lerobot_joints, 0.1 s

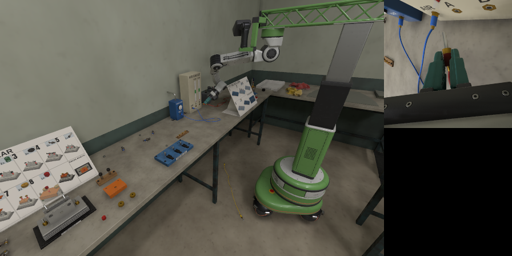R joints -31 85 129 96 -41 -88 83, 817 87 939, 42 64 -64, 35 -76 -54, 13. Torso joints 577. Base. Camera -27 1352 1504, 55 -68 -48, -79 -61 -5
{"j1.pos": -30.9, "j2.pos": 85.2, "j3.pos": 129.4, "j4.pos": 96.1, "j5.pos": -41.2, "j6.pos": -88.5, "j7.pos": 83.3, "grip.pos": 14, "t1.pos": 577.3, "forward.pos": 0.0, "left.pos": 0.0, "turn_left.pos": 0.0}

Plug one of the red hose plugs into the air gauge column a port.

{"j1.pos": -34.1, "j2.pos": 85.7, "j3.pos": 130.4, "j4.pos": 100.0, "j5.pos": -33.9, "j6.pos": -86.2, "j7.pos": 88.7, "grip.pos": 0, "t1.pos": 576.6, "forward.pos": 0.0, "left.pos": 0.0, "turn_left.pos": 0.0}
